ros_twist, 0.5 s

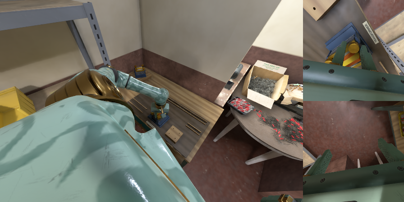R 371 -187 1086, 0 -1 -100, 0 100 -1, 110. L 319 400 926, 0 0 -100, -82 57 1, 33. Base. Head 60 48. Camera 63 68 1547, 34 58 -74, 86 -51 0

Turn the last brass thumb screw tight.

right_twist: {linear: {x: 0.000, y: 0.000, z: 0.000}, angular: {x: 0.00, y: 0.00, z: 0.00}}
right_gripper: {position: 0.110}
left_twist: {linear: {x: 0.001, y: 0.000, z: 0.000}, angular: {x: 0.00, y: 0.00, z: 0.49}}
left_gripper: {position: 0.000}
cmd_vel: {linear: {x: 0.000, y: 0.000}, angular: {z: 0.000}}
head: {pan: 0.00, tilt: 0.00}
